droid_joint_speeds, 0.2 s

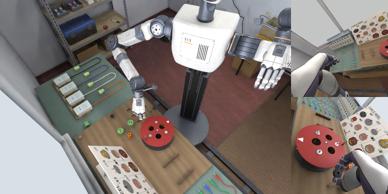R joints 14 62 -53 126 25 -49 37, 394 -202 117, -1 -1 -100, 88 48 -1, 19, tips 15 28 124, 24 63 125, 6 62 125, -10 41 57, -22 41 52. L joints 129 88 -58 143 119 -110 60, 250 300 569, 0 0 -100, -100 0 0, 96, tips 15 12 123, 21 -106 124, 4 -106 125, -13 -107 122, -28 -104 102. Torso joints 825. Base. Camera 908 164 1177, -49 -32 -81, -46 89 -7

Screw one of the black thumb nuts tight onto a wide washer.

[0.66, -0.50, -0.19, -0.36, 0.62, -0.19, -0.76, 0.96, 0.000, 0.005, 0.000, 0.000, -0.001, -0.005, 0.000, 0.000, 0.000, 0.000, 0.000, 0.000, 0.000, 0.000, 0.000, 0.00, 0.00, 0.00, 0.00, 0.00, 0.00, 0.00, 0.00, 0.000, 0.000, 0.000, 0.000, 0.000, 0.000, 0.000, 0.000, 0.000, 0.000, 0.000, 0.000, 0.000, 0.000, 0.000, 0.000, 0.000, 0.000, 0.00]
